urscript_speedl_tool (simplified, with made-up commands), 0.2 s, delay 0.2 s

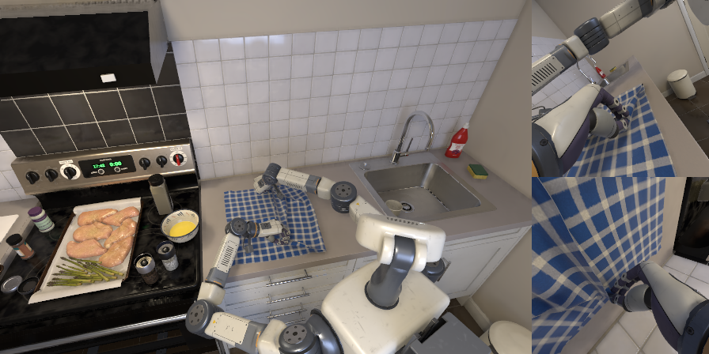R -9 929 1081, 30 64 71, -87 49 -7, 1, tips 15 39 125, 25 54 126, 6 56 126, -10 42 59, -22 41 52. L 57 927 737, 49 87 10, -83 50 -24, 3, tips 15 -37 124, 24 -53 127, 7 -56 125, -10 -42 59, -22 -41 53. Base. Camera 1878, -1 62 78, 100 2 0

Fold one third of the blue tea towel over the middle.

right: speedl(in_tool([0.000, 0.000, 0.000, 0.00, 0.00, 0.00]), a=5)
right: rq_move(156)
right: set_thumb([0.000, 0.000, 0.000])
right: set_index([-0.004, -0.006, -0.004])
right: set_middle([0.000, 0.000, 0.000])
right: set_ring([0.000, 0.000, 0.007])
right: set_little([0.002, 0.000, 0.007])
left: speedl(in_tool([0.000, 0.000, 0.000, 0.00, 0.00, 0.00]), a=5)
left: rq_move(159)
left: set_thumb([0.003, -0.008, 0.000])
left: set_index([-0.004, 0.006, -0.004])
left: set_middle([0.000, 0.000, 0.000])
left: set_ring([0.000, 0.000, 0.000])
left: set_little([-0.002, 0.005, 0.001])
set_base([0.000, 0.000, 0.00])
